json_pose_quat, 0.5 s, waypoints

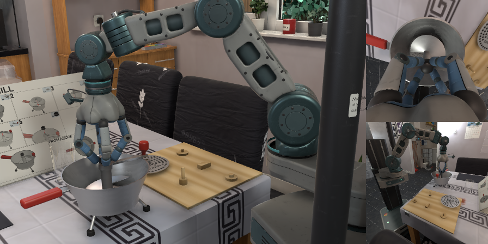R 421 446 161, 0 0 -100, -2 -100 0, 25, tips 0 -22 156, 22 0 157, 0 22 156, -22 0 157. Camera -532 543 550, 91 -28 -31, -31 -95 -3
{"arm": {"position": [0.421, 0.446, 0.161], "rotation": [0.000, -1.000, 0.010, 0.002], "gripper": 0.025, "thumb": [0.000, -0.022, 0.156], "index": [0.022, 0.000, 0.157], "middle": [0.000, 0.022, 0.156], "ring": [-0.022, 0.000, 0.157]}}

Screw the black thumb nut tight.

{"arm": {"rotation": [0.000, -0.996, -0.090, 0.002], "gripper": 0.039, "thumb": [0.000, -0.030, 0.157], "index": [0.030, 0.000, 0.157], "middle": [0.000, 0.030, 0.157], "ring": [-0.030, 0.000, 0.157]}}
